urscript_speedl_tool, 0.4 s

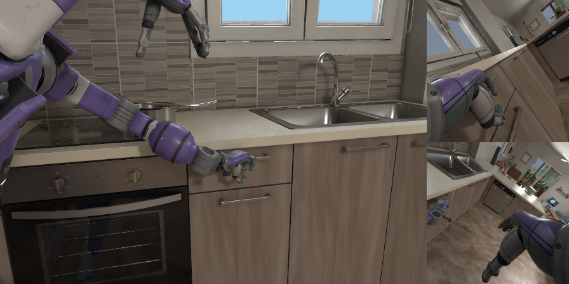R -80 -4 685, 0 100 0, 97 0 24, 96, tips 15 -12 123, 21 106 124, 4 106 125, -13 107 122. L 116 417 1134, 42 82 40, -59 58 -56, 13, tips 17 -28 106, 17 -67 108, 6 -44 74, -10 -39 66. Camera 456, 0 25 97, 100 2 0

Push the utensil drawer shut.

speedl(in_tool([0.000, 0.000, 0.000, 0.00, 0.00, 0.00]), a=5) # right
rq_move(0) # right
set_thumb([0.000, 0.000, 0.000]) # right
set_index([0.000, 0.000, 0.000]) # right
set_middle([0.000, 0.000, 0.000]) # right
set_ring([0.000, 0.000, 0.000]) # right
speedl(in_tool([0.030, 0.018, -0.022, 0.00, 0.00, 0.00]), a=5) # left
rq_move(222) # left
set_thumb([0.000, 0.000, 0.000]) # left
set_index([0.000, 0.000, 0.000]) # left
set_middle([0.000, 0.000, 0.000]) # left
set_ring([0.000, 0.000, 0.000]) # left
